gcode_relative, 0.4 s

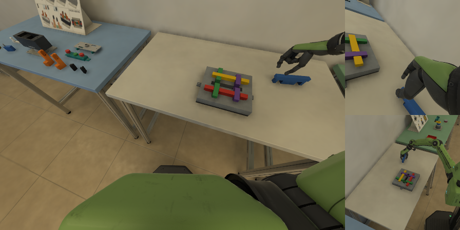R 572 -492 943, 0 8 -100, 95 31 3, 19, tips 15 23 124, 15 71 125, 7 43 74, -10 40 66. Base. Camera 118 1 1280, 51 1 -86, 2 -100 0

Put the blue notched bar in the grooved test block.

G91 G1 X7.6 Y-58.6 Z-3.4 A0.5 B1.7 C-14.9 S19.1
